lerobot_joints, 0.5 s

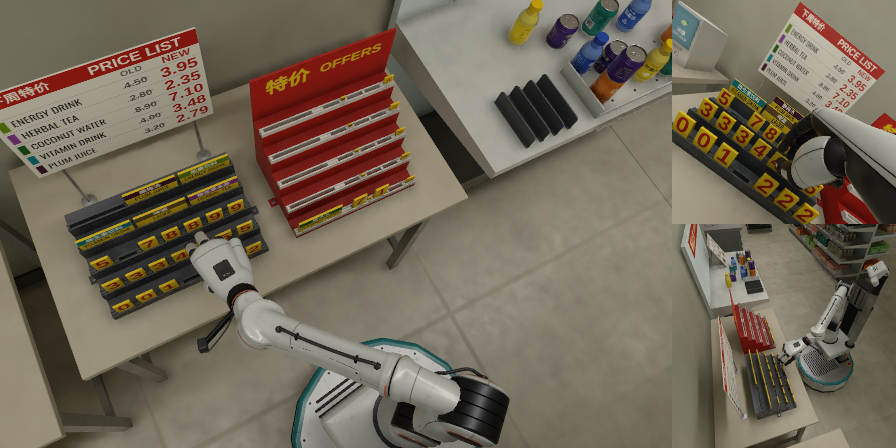R joints -31 -7 117 -75 36 72, 622 219 129, 38 -1 -92, 92 -5 38, 11, tips 24 70 172, 30 104 178, 5 100 178, -13 47 95, -28 47 89. Torso joints 262. Base. Camera 223 278 1353, 24 -28 -93, -58 -81 9
{"j1.pos": -31.1, "j2.pos": -6.5, "j3.pos": 117.3, "j4.pos": -74.9, "j5.pos": 36.5, "j6.pos": 71.6, "grip.pos": 8, "thumb_x.pos": 24.4, "thumb_y.pos": 69.5, "thumb_z.pos": 171.8, "index_x.pos": 30.2, "index_y.pos": 104.0, "index_z.pos": 178.4, "middle_x.pos": 5.4, "middle_y.pos": 100.3, "middle_z.pos": 178.2, "ring_x.pos": -12.7, "ring_y.pos": 46.8, "ring_z.pos": 95.3, "little_x.pos": -28.1, "little_y.pos": 47.5, "little_z.pos": 89.2, "t1.pos": 262.0, "forward.pos": 0.0, "left.pos": 0.0, "turn_left.pos": 0.0}

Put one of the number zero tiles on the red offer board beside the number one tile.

{"j1.pos": -42.6, "j2.pos": 7.1, "j3.pos": 105.8, "j4.pos": -82.5, "j5.pos": 47.5, "j6.pos": 79.9, "grip.pos": 8, "thumb_x.pos": 24.3, "thumb_y.pos": 69.2, "thumb_z.pos": 172.0, "index_x.pos": 30.2, "index_y.pos": 104.0, "index_z.pos": 178.3, "middle_x.pos": 5.4, "middle_y.pos": 100.3, "middle_z.pos": 178.3, "ring_x.pos": -13.5, "ring_y.pos": 46.4, "ring_z.pos": 95.4, "little_x.pos": -26.6, "little_y.pos": 47.8, "little_z.pos": 89.1, "t1.pos": 262.0, "forward.pos": -0.1, "left.pos": -0.1, "turn_left.pos": 0.0}
